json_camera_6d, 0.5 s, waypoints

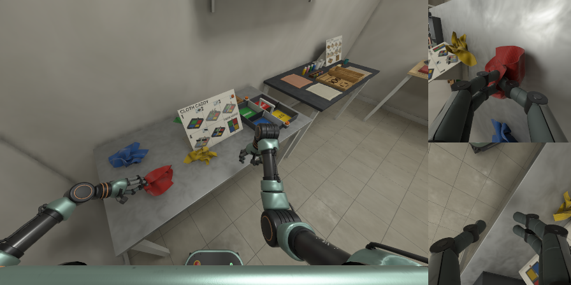R 180 98 733, -9 59 81, -93 -33 14, 42, tips 0 -30 145, 12 29 147, -12 29 147. L -341 203 690, 53 10 84, -50 84 21, 0, tips 0 6 146, 12 -7 147, -12 -7 147. Base. Head 0 49. Camera 1552, 0 -66 -75
{"right": {"position": [0.180, 0.098, 0.733], "rotation": [-0.346, 0.741, -0.576, -0.934, -0.328, 0.139], "gripper": 0.042, "thumb": [0.000, -0.030, 0.145], "index": [0.012, 0.029, 0.147], "middle": [-0.012, 0.029, 0.147]}, "left": {"position": [-0.341, 0.203, 0.690], "rotation": [0.686, 0.533, -0.495, -0.501, 0.840, 0.209], "gripper": 0.000, "thumb": [0.000, 0.006, 0.146], "index": [0.012, -0.007, 0.147], "middle": [-0.012, -0.007, 0.147]}, "base": [0.000, 0.000, 0.000], "head": [0.000, 0.849]}

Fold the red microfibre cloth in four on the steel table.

{"right": {"position": [0.180, 0.098, 0.733], "rotation": [-0.346, 0.740, -0.577, -0.934, -0.328, 0.138], "gripper": 0.042, "thumb": [0.000, -0.030, 0.146], "index": [0.012, 0.029, 0.147], "middle": [-0.012, 0.029, 0.147]}, "left": {"position": [-0.338, 0.202, 0.691], "rotation": [0.680, 0.536, -0.501, -0.505, 0.837, 0.211], "gripper": 0.000, "thumb": [0.000, -0.017, 0.133], "index": [0.012, 0.010, 0.138], "middle": [-0.012, 0.011, 0.138]}, "base": [0.000, 0.000, 0.002], "head": [0.000, 0.849]}
